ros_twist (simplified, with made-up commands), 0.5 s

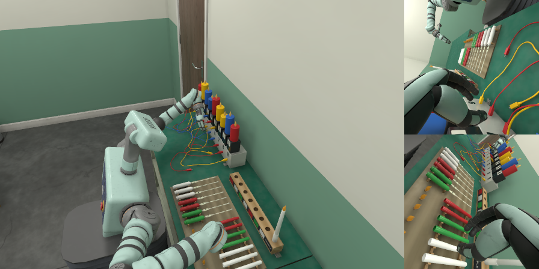R 380 -330 178, 17 -9 -98, 43 90 -1, 21, tips 13 22 104, 20 56 105, 6 56 105. L 558 387 173, 32 -21 -92, 30 95 -11, 28, tips 13 -19 105, 20 -59 105, 5 -60 105. Base. Camera 150 -814 1076, 25 76 -60, 95 -31 0

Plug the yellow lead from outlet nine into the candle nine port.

right_twist: {linear: {x: -0.001, y: -0.011, z: -0.003}, angular: {x: 0.01, y: 0.00, z: 0.00}}
right_gripper: {position: 0.021}
right_thumb: {thumb_x: 0.000, thumb_y: 0.000, thumb_z: 0.000}
right_index: {index_x: 0.000, index_y: 0.000, index_z: 0.000}
right_middle: {middle_x: 0.000, middle_y: 0.000, middle_z: 0.000}
left_twist: {linear: {x: -0.001, y: -0.011, z: 0.005}, angular: {x: 0.01, y: 0.00, z: 0.00}}
left_gripper: {position: 0.028}
left_thumb: {thumb_x: 0.000, thumb_y: 0.000, thumb_z: 0.000}
left_index: {index_x: 0.000, index_y: 0.000, index_z: 0.000}
left_middle: {middle_x: 0.000, middle_y: 0.000, middle_z: 0.000}
cmd_vel: {linear: {x: -0.005, y: -0.080}, angular: {z: 0.006}}
